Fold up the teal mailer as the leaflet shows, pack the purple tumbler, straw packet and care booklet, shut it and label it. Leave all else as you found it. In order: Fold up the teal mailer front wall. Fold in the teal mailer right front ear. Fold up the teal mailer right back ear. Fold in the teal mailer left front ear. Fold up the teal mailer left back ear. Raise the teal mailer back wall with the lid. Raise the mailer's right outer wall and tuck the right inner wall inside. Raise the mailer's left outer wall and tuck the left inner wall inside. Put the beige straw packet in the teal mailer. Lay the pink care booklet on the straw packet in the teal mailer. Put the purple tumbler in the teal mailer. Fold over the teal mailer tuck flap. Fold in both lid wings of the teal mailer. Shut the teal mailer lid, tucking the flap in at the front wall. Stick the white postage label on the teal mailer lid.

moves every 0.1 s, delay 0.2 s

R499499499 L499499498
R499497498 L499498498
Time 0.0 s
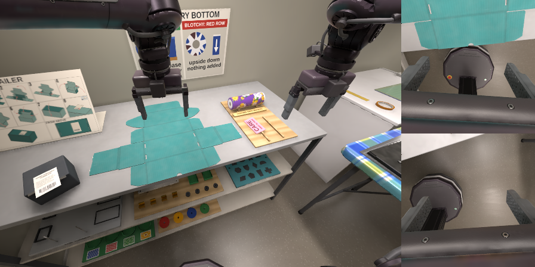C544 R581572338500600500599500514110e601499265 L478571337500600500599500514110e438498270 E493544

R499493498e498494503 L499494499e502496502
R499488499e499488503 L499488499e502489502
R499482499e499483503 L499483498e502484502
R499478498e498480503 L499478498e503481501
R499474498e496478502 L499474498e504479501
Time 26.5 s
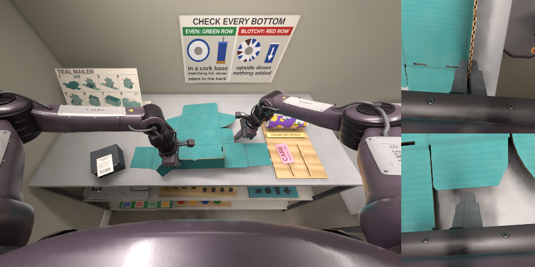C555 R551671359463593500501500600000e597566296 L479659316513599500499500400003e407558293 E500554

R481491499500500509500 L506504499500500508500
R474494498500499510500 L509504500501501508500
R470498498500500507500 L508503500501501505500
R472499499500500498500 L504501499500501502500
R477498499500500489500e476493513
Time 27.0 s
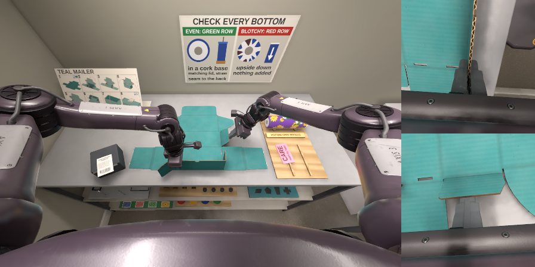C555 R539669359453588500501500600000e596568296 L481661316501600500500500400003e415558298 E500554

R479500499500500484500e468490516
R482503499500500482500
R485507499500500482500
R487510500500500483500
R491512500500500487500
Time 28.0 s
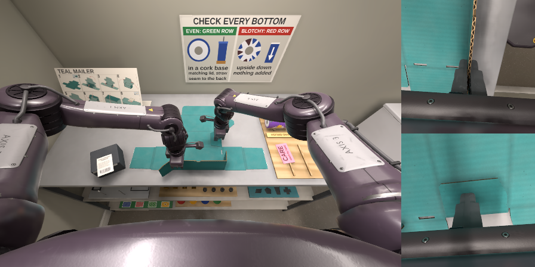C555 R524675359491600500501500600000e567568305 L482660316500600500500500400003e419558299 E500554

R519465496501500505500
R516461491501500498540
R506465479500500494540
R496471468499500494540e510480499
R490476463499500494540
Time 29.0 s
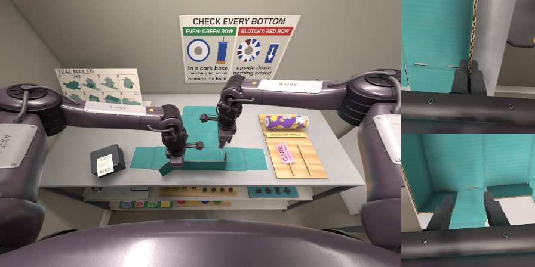C555 R526647336496600501501499600045e588551302 L482661316500600500499500400003e418558299 E500554

R493505461e496493501
R496516468 Le502498501
R498525481
R499529494e496523502 Le501500500
R501528498e496524501
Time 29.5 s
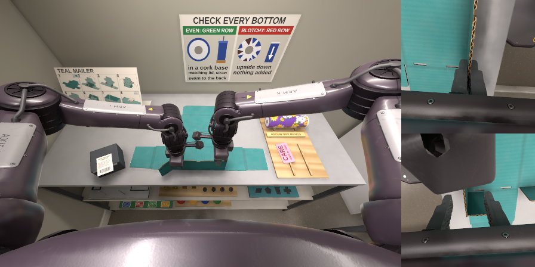C555 R522649317500600500501500600045e587548303 L482660317500600500499500400003e419558299 E500554

R500521499e498517500
R500511499e498510500
R500503499e499503500
Re497499501
R500499499500500500460
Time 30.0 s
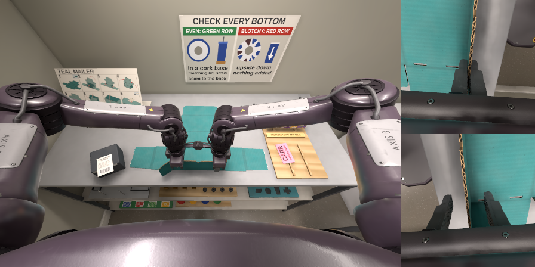C555 R522661316500600500501500600045e586557303 L482661316500600500499500400003e418558299 E500554

R500499499500500500460
R500499499500500500460
hold
hold
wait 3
R500499500501500500469
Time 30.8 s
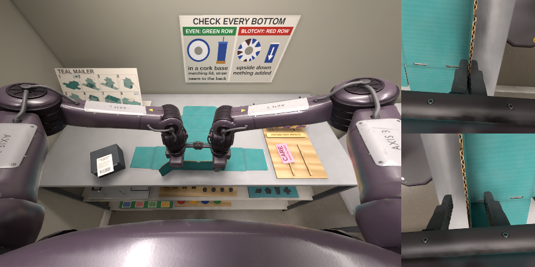C555 R522661316500600500501500600045e585556303 L482661317500600500499500400003e419558299 E500554

hold
R501499499500500500500
hold
hold
hold
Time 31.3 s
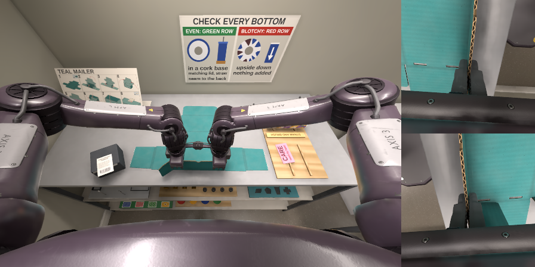C555 R522661316500600500501500600003e586556303 L482661317500600500499500400003e419558299 E500554

hold
L500500499500500500525
hold
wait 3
L500499499
L500495499
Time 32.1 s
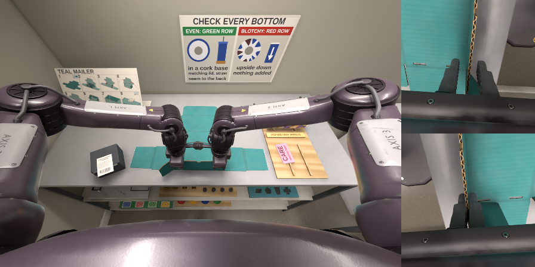C555 R522661316500600500501500600002e586556303 L482661316500600500499500400028e419558299 E500554

L498478496
L494462493501499500472
L486465486501494500500
L478478480500489500500e474489487
L473492478499486500500e473496485
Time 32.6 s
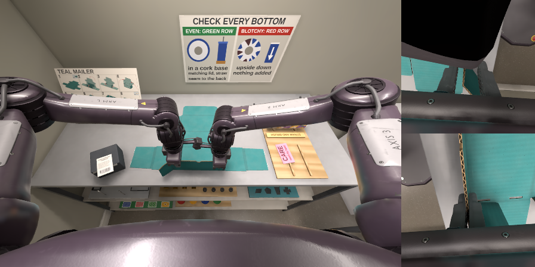C555 R522661316500600500501500600002e586556303 L480650315500600501501501400028e415554298 E500554

R499500499 L473503479499485500500e475501484
L481517486500488500500
L491527494500492500500
L497526498500495500500
L499520500500497500500
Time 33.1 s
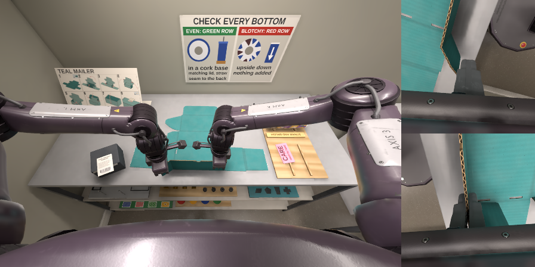C555 R522660316500600500501500600002e586556303 L468649306500600500524500403000e403552290 E500554

L500510499
hold
hold
hold
hold
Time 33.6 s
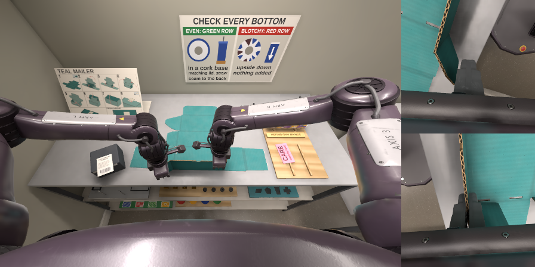C555 R522660316500600500501500600002e586556303 L467659305500600500529500404000e402557289 E500554

hold
L501499500
hold
L501499499
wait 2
L490499509500489500500
L480500520500479500500
L482500527500476500500
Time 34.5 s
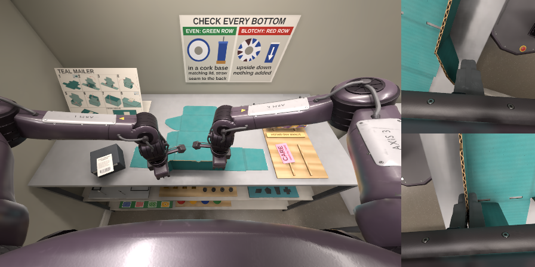C555 R522660316500600500501500600002e586556303 L467658305500600500529500404000e403557290 E500554

L491499530500476500500
L503499531500476501500e515501512
L514499529500476501500e521502516
L523499522501476500500e525504517
L530499514501476500500e527509516
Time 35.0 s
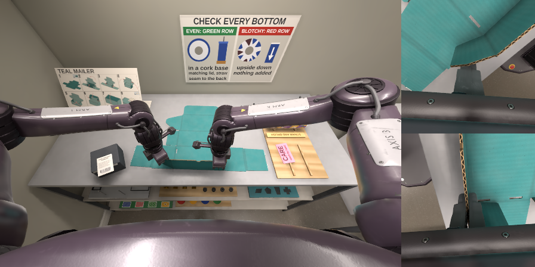C555 R522660316500600500502500600002e586556303 L461658318500600500563500422000e403558289 E500554

L533499503500478500500e526510514
L533499494500481500500e522507511
L526499488501488500500
L519499487501495499500
L512499486500498499500
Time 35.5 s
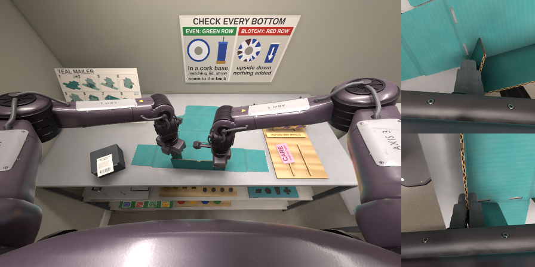C555 R522661316500600500502500600002e586556303 L476659326499600499592500460000e415561297 E500554

L507499488
L503500492
L499500498
L488500510
L476500521500499500540
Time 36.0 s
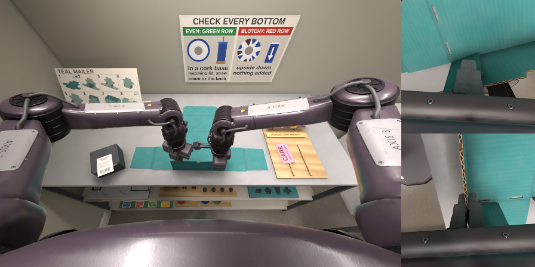C555 R522661316500600500500500600002e586556303 L482658321500600500594500465000e417563298 E500554

L471498522499494497540
L472496518499489493540
L472495516499487492540
L473496516499487492540
R501499499500500501500 L475496517499487491531
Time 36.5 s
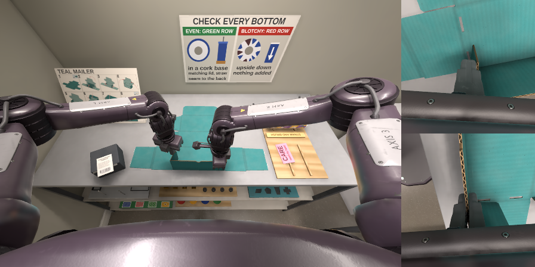C555 R522661316500600500501500600002e585556303 L472658329504600499596496471000e409562293 E500554

R502498499500500503500 L477496521499487491500
R503497499500500505500 L484499529500490491500e496500496
R504496499500500506500 L493502537502493490500e507503506
R505496499500500507500 L500504542503496490500e515506511
R505496499501501507500 L505506541503498491500
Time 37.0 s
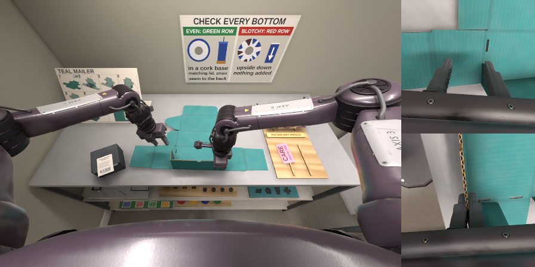C555 R523660316497600500501500600002e589556302 L458657342522597501597478497046e400562286 E500554

R504497499500501506500 L508511534503499493500
R503498499500500504500 L510516525503500495500
R502499498500500502500 L509519512
L507517503
L504509499501499500500
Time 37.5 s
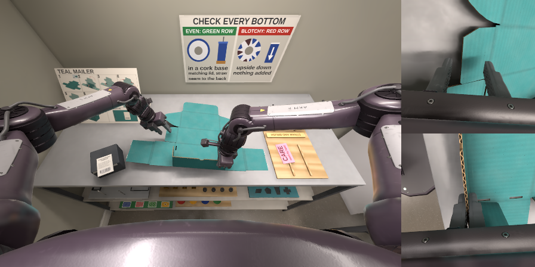C555 R524659316487599500501500600002e597556298 L459662362537593506593463499046e410567292 E500554

hold
L500499498
hold
hold
hold
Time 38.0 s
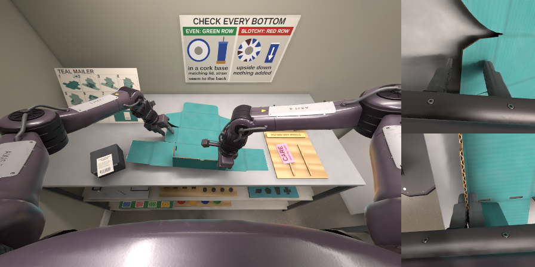C555 R524659316487599500501500600002e598556298 L461667363537592507593463499046e412570293 E500554

hold
R501500499
L501499499
hold
R501499499
hold
L504499498
R500499499 L512498498
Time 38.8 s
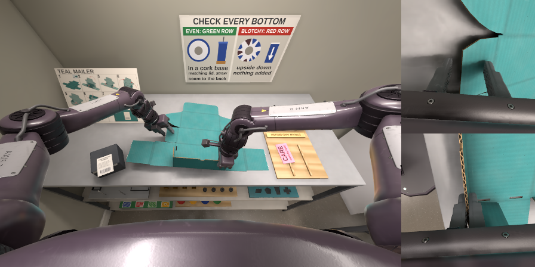C555 R525659316487599500501500600002e598556298 L461667364537592507593463499046e413570294 E500554

R498500499500500499500 L517495498502500497500
R496502499500500495500 L517490498504498493500
R492504499500500492500 L520490498505497492500
R491503500500499493500 L525494497506497495500
R494502500501499496500 L527499497506498502500
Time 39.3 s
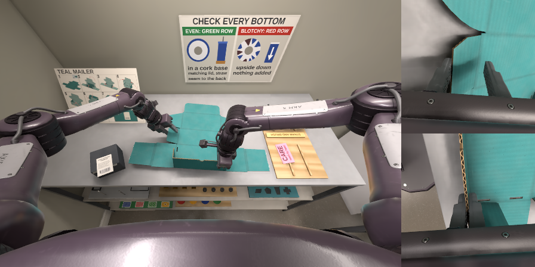C555 R524660316493600499502501600002e594556299 L467665364542590512590457500046e410571292 E500554

R498501499501499499500 L526500498505498510500e517497512
R500500499 L526503498503499516500
L524506499502499518500
L520511499502500518500
L516515499502500517500
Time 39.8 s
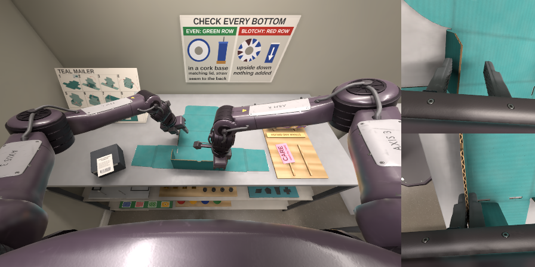C555 R523660316500600500502500600002e587557303 L481665363528594521596471499046e415571295 E500554

L513516498501500513500
R499500499500499501500 L510516498
L506513498
L502506499500500500500
L497495499500500499500
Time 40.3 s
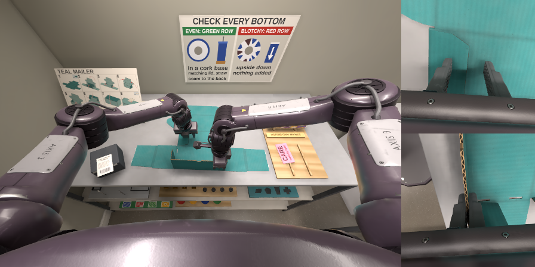C555 R522660316500600500502500600002e586557303 L488673363507597522600493499046e434573301 E500554

L492485499500500496500
L487481500500500492484
L483483500499500489500
L480490501
L478500503500500504500e499494501
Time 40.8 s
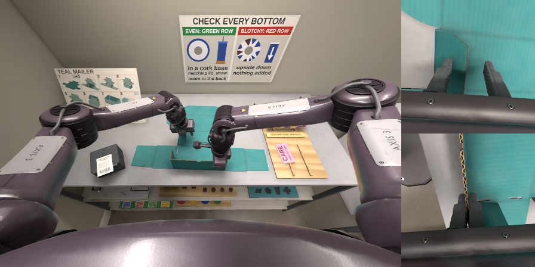C555 R522660316500600500502500600002e586557303 L484668363515596522599485499046e427572300 E500554

L479506504500500512500
L480507504500500515500
L484505502500500512500
hold
L498500499
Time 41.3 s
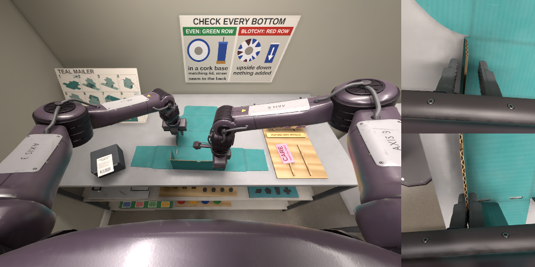C555 R522661316500600500502500600002e586557303 L473670365503598521600497499029e426570300 E500554

hold
hold
hold
L500499499500500500497
hold
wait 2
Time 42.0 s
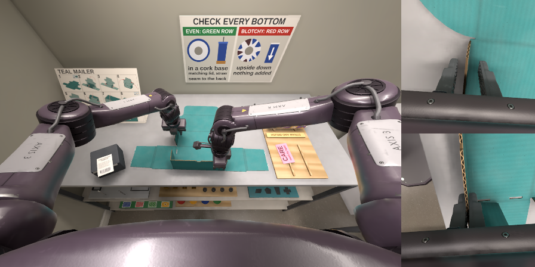C555 R522661316500600500502500600002e586557303 L472670366500598521600500499029e427570300 E500554

hold
L501499498500500500497
hold
L500499499500500500497
hold
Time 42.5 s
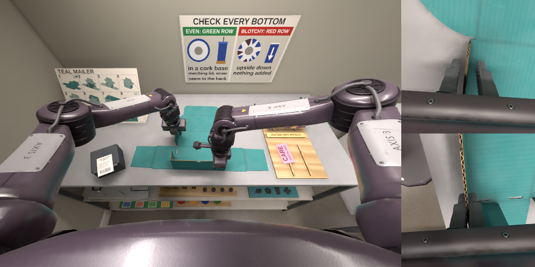C555 R522661316500600500502500600002e586557303 L472670366500598521600500499023e427570300 E500554

L500499499500500500497
hold
L500499499500500500497
hold
L501499498500500500497
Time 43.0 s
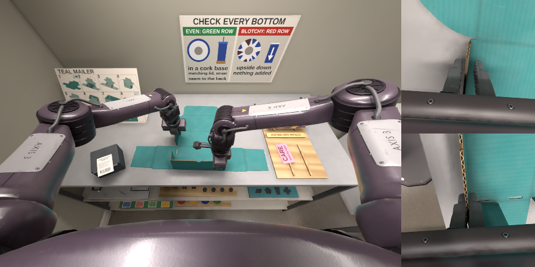C555 R522661316500600500502500600002e586557303 L472670366500598521600500499014e428570300 E500554

hold
L500499499500500500497
hold
L500499499500500500497
hold
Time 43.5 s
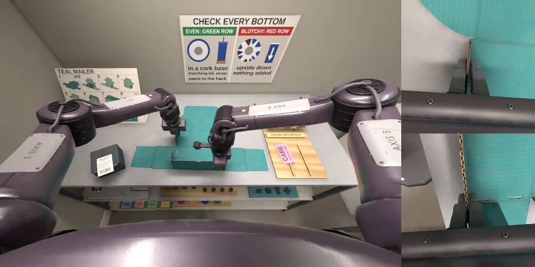C555 R522661316500600500502500600002e586557303 L472670366501598521600500499007e428570300 E500554

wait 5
L499499498
hold
hold
hold
L500491493501501501500
